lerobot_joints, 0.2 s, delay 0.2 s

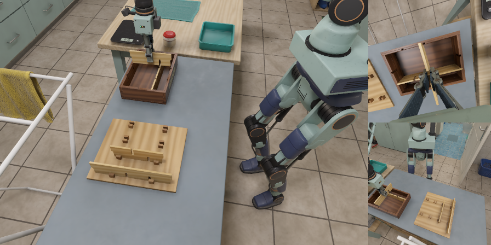R joints 36 63 36 63 -35 66 18, 634 -194 117, -3 2 -100, -32 -95 -1, 5. Torso joints 412. Base. Camera 663 674 720, -13 -64 -76, -98 17 2
{"j1.pos": 35.6, "j2.pos": 63.3, "j3.pos": 36.0, "j4.pos": 62.6, "j5.pos": -34.7, "j6.pos": 65.7, "j7.pos": 18.1, "grip.pos": 4, "t1.pos": 411.9, "forward.pos": 0.0, "left.pos": 0.0, "turn_left.pos": 0.0}

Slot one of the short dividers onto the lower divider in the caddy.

{"j1.pos": 35.4, "j2.pos": 63.8, "j3.pos": 35.7, "j4.pos": 62.2, "j5.pos": -34.8, "j6.pos": 65.5, "j7.pos": 17.9, "grip.pos": 0, "t1.pos": 412.0, "forward.pos": 0.0, "left.pos": 0.0, "turn_left.pos": 0.0}
